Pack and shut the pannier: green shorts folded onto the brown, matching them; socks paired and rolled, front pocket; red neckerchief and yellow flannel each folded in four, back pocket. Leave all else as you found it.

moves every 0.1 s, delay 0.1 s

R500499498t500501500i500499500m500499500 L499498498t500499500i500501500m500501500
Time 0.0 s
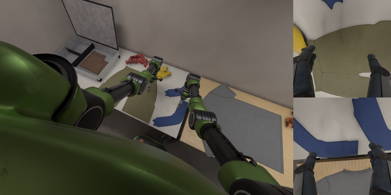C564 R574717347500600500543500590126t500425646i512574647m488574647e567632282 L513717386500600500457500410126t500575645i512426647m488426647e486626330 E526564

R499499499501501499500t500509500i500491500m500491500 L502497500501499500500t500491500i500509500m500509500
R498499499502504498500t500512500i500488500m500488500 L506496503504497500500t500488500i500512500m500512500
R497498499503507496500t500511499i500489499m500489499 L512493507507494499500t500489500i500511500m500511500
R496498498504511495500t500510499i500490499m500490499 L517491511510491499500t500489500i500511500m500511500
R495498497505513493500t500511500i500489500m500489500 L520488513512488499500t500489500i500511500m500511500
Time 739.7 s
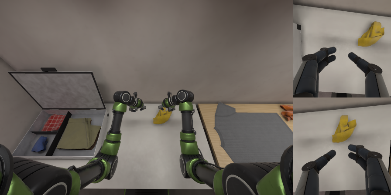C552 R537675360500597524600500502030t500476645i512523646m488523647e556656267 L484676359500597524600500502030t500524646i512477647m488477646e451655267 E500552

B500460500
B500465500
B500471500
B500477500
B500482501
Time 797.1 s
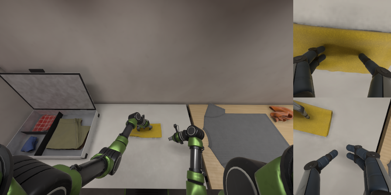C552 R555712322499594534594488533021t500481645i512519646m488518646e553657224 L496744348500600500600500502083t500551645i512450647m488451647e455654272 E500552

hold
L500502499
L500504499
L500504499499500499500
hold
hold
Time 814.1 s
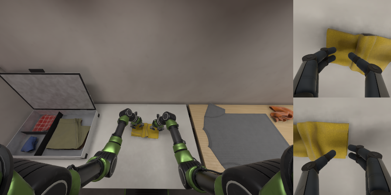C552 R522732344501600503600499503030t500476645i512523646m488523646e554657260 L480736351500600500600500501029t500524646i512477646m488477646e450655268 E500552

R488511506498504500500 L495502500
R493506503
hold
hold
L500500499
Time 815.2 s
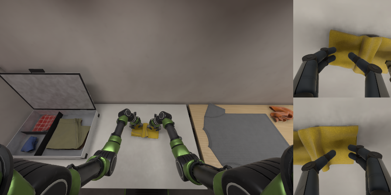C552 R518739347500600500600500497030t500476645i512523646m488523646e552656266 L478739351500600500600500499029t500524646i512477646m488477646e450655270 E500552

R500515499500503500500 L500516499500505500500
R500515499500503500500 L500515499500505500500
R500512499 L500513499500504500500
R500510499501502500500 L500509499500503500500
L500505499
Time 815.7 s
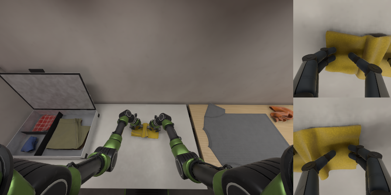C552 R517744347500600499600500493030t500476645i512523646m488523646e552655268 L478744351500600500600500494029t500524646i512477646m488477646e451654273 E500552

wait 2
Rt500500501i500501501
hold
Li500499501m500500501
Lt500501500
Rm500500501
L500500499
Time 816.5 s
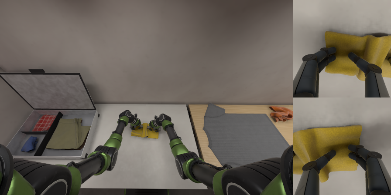C552 R517745347500600500600500492030t500476646i512523647m488523647e552655268 L478745351500600500600500493030t500524646i512477647m488477647e451653275 E500552

R500501499 L500501499
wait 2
Li500499500
Rt500500499
hold
Rm500500499
Lm500500499
hold
Ri500501500
hold
R501500499 L500501499
R502500499500499500500t500500501m500500501 L498501499
R504500500 L497501498500499499500m500500501
R506501501500498500500t500500501i500502501 L494500498500498499500
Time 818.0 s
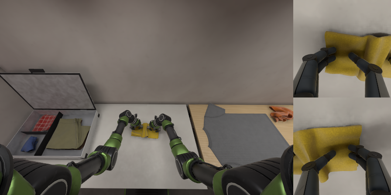C552 R518745347500600500600500492030t500476645i512523646m488523646e552655268 L478746351500600500600500493030t500524646i512477647m488477646e451653275 E500552

R508501501500497500500 L493501497500497500500t500500499m500499501
R509501502500497500500 L491501497500497500500i500498500
R510500502500497500500 L491501497501497500500
R510501502500497500500 L490501497501497500500t500499500
R510501502500497500500t500500499m500501500 L491501497500497500500t500501500i500499500m500500501
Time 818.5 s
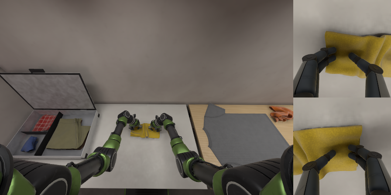C552 R520745348500600500600500496030t500476646i512523647m488522647e553655269 L475746351500600500600500496030t500525645i512477646m488478646e450654273 E500552

R509501501500497500500 L491501497500497500500t500498500i500502500m500503500
R508501501500497500500 L493501498500497500500t500494498i500505499m500505498
R506501500m500502500 L494501498t500494499
R504500500500498500500 Lm500502500
Rt500501500 Lt500500501i500500501m500500501
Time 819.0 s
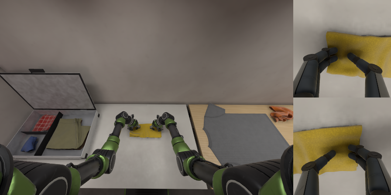C552 R524746349500600500600500500030t500475645i512523647m488523646e553655271 L472746350501600500600499500020t500520644i512482645m488483645e449654271 E500552

R502500499i500502500
hold
R501501499m500501501
Lt500501501
Rt500500501 L500499499i500498501
L500498499
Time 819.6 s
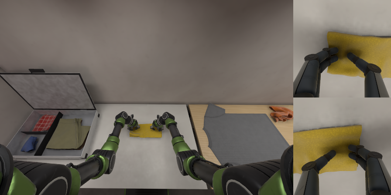C552 R524746349500600500600500501030t500476645i512523646m488523647e553655271 L472746350501600501600499500021t500521645i512483646m488484645e449654271 E500552

L499496498i500499501m500499501
L498494498
L497491497
L496491494500499500500
Ri500501501 L495492491t500503500i500496500m500495500
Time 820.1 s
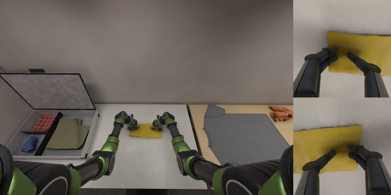C552 R524746349500600500600500501030t500476646i512523646m488523647e553655271 L471743349500600500600500500022t500521645i512481647m488482646e448655269 E500552

L495495491
Rt500500499 L496498492
L498503494499500501500m500498500
L499507497i500499500
L500509498
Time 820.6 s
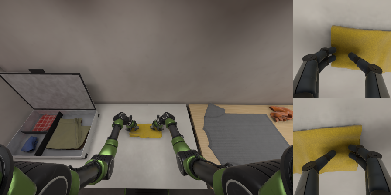C552 R524746349500600500600500501030t500476645i512523647m488523647e553655271 L469743347500600500600500501029t500524645i512478647m488478646e448656266 E500552

Rm500501500 L500508499500500500500
L500505499
hold
hold
hold
Rt500500501
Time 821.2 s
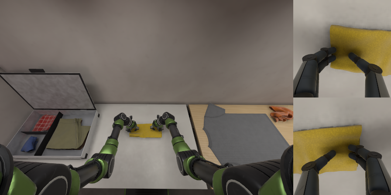C552 R524746349500600500600500501030t500476646i512523647m488523647e553655271 L469746346500600500600500501030t500524645i512477646m488477647e448656267 E500552

Lm500499501
L500501499
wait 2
Li500499500m500499500
Rt500501500 L500500499
hold
Ri500502500
hold
Li500499501m500498500
hold
Rt500500499i500501500 Lt500496500i500503500m500504500
Lt500495500i500505500
Lt500495500i500505500m500505500
Rm500500501 Lt500495500i500505500m500505500
Ri500501501 Lt500495500i500505500m500505500
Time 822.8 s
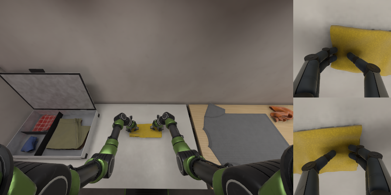C552 R524746349500600500600500501030t500476645i512523646m488523647e553655271 L469746346500600500600500501022t500520646i512481647m488481647e448656267 E500552

L500501499t500495500i500505500m500505500
Rt500500501 Lt500494500i500505500m500505500
Rm500501500 Lt500494500i500506500m500505500
Lt500494500i500506500m500505500
L500500499t500493500i500506500m500506500
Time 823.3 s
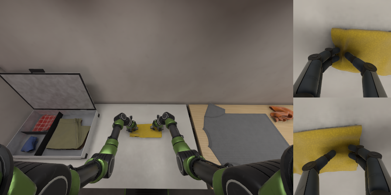C552 R524746349500600500600500501030t500476646i512523647m488523647e553655271 L469746346500600500600500501009t500514646i512487647m488487647e448656267 E500552

Rm500501500 Lt500493499i500506500m500506500
L500501499t500498499i500507500m500506500
L500501499i500508499m500507499
Li500509498m500507499
Lt500496498i500505498m500505499
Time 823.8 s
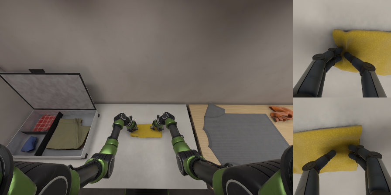C552 R524746349500600500600500501030t500476646i512523647m488523647e553655271 L469745347500600500600500501003t500513647i512493648m488494647e448656267 E500552

Rt500500499 Lt500490496i500507497m500505497
Lt500484493i500511494m500509495
L500500499t500480491i500514493m500512494
L500500499
Lt500482492
L500501499
hold
hold
Rt500501501
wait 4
L500497500498500500500
Ri500501500 L500495500496500500500
Rt500501499 L500492502493500500500
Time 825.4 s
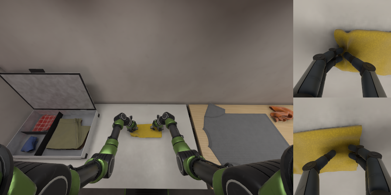C552 R524746349500600500600500501030t500476646i512523647m488523647e553655271 L469745346500600499600500501000t500512646i512495647m488495647e448656267 E500552

L499490503490500500500
L499487504488500500500
L499486504487500500500
Rm500501500 L499487505487500500500
L498488505487500500500
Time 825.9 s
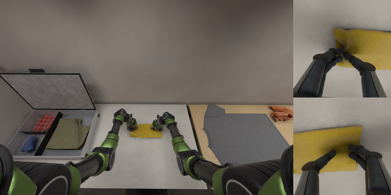C552 R524746349500600500600500501030t500476645i512523646m488523647e553655271 L469742347500599486600500501000t500512646i512495647m488495647e448653275 E500552

L498490505487500500500
L498491504488500500500
L499493503491500500500
Rm500501500 L499494502493500500500
Ri500501501
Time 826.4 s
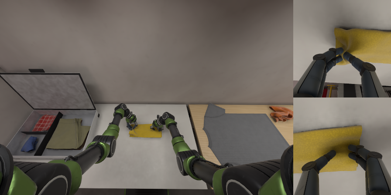C552 R524746349500600500600500501030t500476645i512523646m488523646e553655271 L469738349501595469600500501000t500512646i512495647m488496647e448647287 E500552

hold
Rt500500501
hold
Rm500502501
Ri500502501
hold
Rt500501499
Ri500503500
hold
L500500499
Rm500503501 L500501498
L500503496500501501500
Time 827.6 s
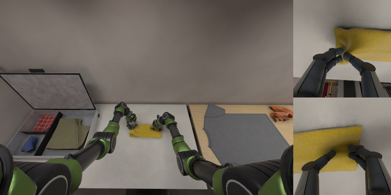C552 R524746349499600500600501501030t500476645i512523646m488522646e553655271 L469737349501594466600500501000t500512646i512495647m488496647e448646291 E500552

L501505495
L501507494
L501508493
L501508493
L501509493
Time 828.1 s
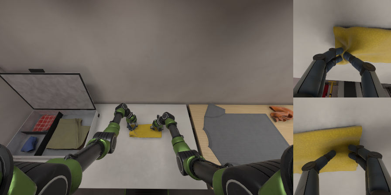C552 R524746349499600500600501501030t500476645i512523646m488523646e553655271 L469740347500594465600500501000t500512646i512495647m488496647e449646290 E500552

Rm500503501 L501509495502500500500
L501508496503500500500
Rt500500501 L500507498503500500500
Ri500502501 L500505499503500500500
L500504499
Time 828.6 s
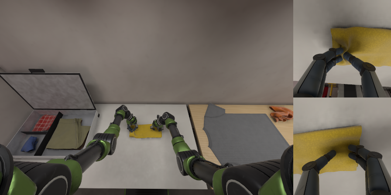C552 R524746349500600500600500501030t500476646i512523646m488523647e553655271 L469743346500595468600500501000t500512646i512495647m488496647e449647289 E500552

hold
hold
hold
Rt500499500 L500498499i500513494
Lt500489495i500506496m500504497
Lt500502498i500492499m500491499
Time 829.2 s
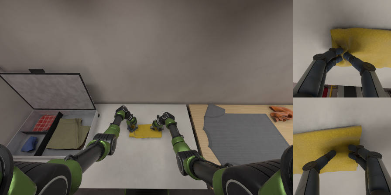C552 R524746349499600500600501501030t500476646i512523647m488523647e553655271 L469744346500595469600500501000t500512646i512495647m488496647e449647289 E500552

L500498499t500511500i500484500m500483500
Lt500514500i500483500m500482500
Rt500499500 Lm500488501
Ri500503501 Lt500504500i500495500m500495500
Rt500499499
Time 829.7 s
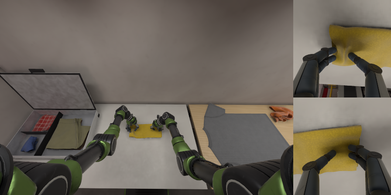C552 R524746349500600500600500501030t500476645i512523647m488523647e553655271 L469744346500595469600500501030t500524645i512477647m488477646e449647288 E500552

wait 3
R501497499t500499501 L500495500
R501493499 L500491500
R501488499t500499501 L500486501
R501484499i500501500 L501483502501500500500
R501481498501500500500i500499499m500499499 L502481502504500500500
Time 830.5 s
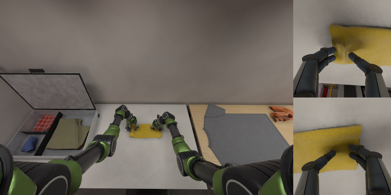C552 R524744349500600500600500501033t500475645i512525647m488525647e554655270 L469741346500595469600500501030t500524645i512477647m488477646e449648287 E500552

R503480496502499500500t500501500i500498499m500498499 L503482501507500500500
R506480494504499500500 L506483500509500500500
R510481491504499500500 L510484499510500500500
R513482489505499499500 L514486499510500500500
R516484487504499499500 L517488499510500500500
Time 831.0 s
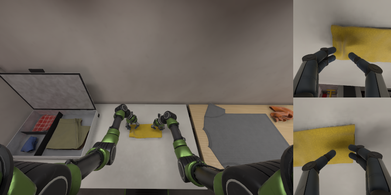C552 R527736347500600504600500502031t500476646i512524647m488524646e555657261 L471734348500598479600500501030t500524645i512477647m488477646e449653276 E500552

R518485486504498499500 L518491500510500500500
R518487486504499500500 L518493499509500500500
R515490488503499500500 L516496499507500500500
R512493490 L513497499505500499500
R507496494
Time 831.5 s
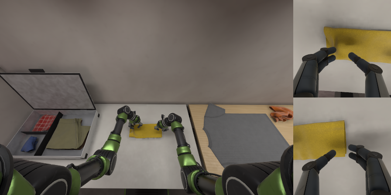C552 R533730343500600509600500503031t500476646i512524647m488524646e556658254 L478731348499600491600501501030t500524645i512477647m488477646e450655270 E500552

hold
L501499499501500500500
hold
R500499499501500500500
hold
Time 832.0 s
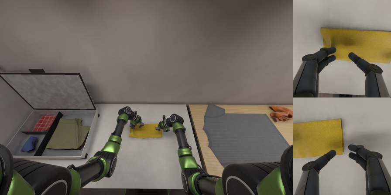C552 R535730341500600509600500504031t500476646i512524647m488524646e557658252 L480731348500600493600500501030t500524645i512477647m488477646e450655268 E500552

hold
hold
R502498497501499500500 L503500499t500509500i500491500m500491500
R505496495501498499500 L508501499501500500500t500512500i500488500m500488500
R509493491503497499500 L514502499i500489500
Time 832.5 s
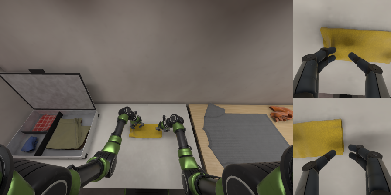C552 R535729342500599511600500504031t500476646i512524647m488524646e557658251 L480731348500600493600500501034t500526646i512475647m488475646e450655268 E500552

R512491488504496499500 L518503498502500500500
R514489485505495500500 L520504498
R516487485505495499500 L520505497503499500500t500501500
R517486484505495499500 L519506498
R517486484505495499500 L518507498503499499500
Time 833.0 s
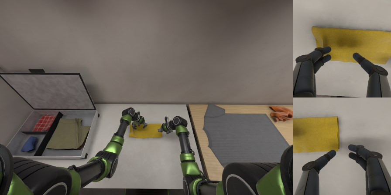C552 R540726337500599516600499510031t500476646i512524647m488524646e557659244 L487732348500600495600501501054t500536645i512465647m488465646e452655268 E500552

R516486484505495499500 L516508498
R516487484505494499500 L515509498502500499500
R516486485505494498500 L513510498502500500500
R517486484505493498500 L511511498
R517486485505493498500 L509513498502499500500
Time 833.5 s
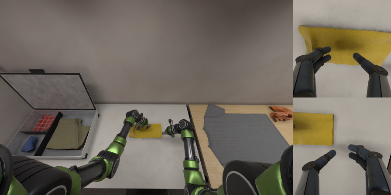C552 R547720331500597524598496518031t500476646i512524647m488524646e556658234 L494736348500600499600500502054t500536645i512465647m488465646e454655269 E500552

R516486485505493498500 L507515498
R514487486505493498500 L505517499
R511488487505493497500 L504517499
R509491490504494498500 L502515499
R506494492503495498500 L501511500
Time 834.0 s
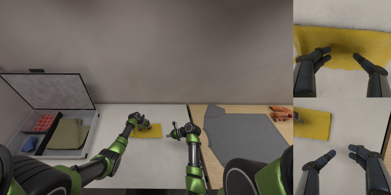C552 R553714326500595531596492527031t500476646i512524647m488524646e554657228 L497743348500600500600500503054t500536645i512465647m488465646e455654271 E500552

R504496496 L500507499
hold
hold
hold
Lm500499500
L500501499
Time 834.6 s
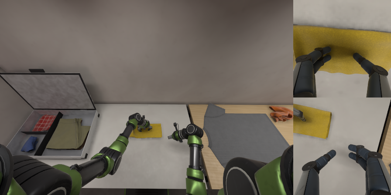C552 R555713325500594533595490530031t500476646i512524647m488524646e553657227 L497745348500600500600500503054t500536645i512465647m488465646e456654272 E500552

L500503499
L500504499
L499504499t500501500m500499501
hold
hold
hold
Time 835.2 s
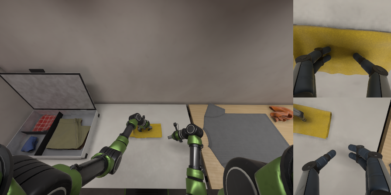C552 R555713325500594533595490530031t500476646i512524647m488524646e553657228 L497746348500600500600500503055t500536645i512464646m488465647e456654273 E500552

hold
L500503499
hold
Lt500501501
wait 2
Lt500495500i500505500m500505500
hold
Lt500495500m500505500
Lt500495500i500505500m500505500
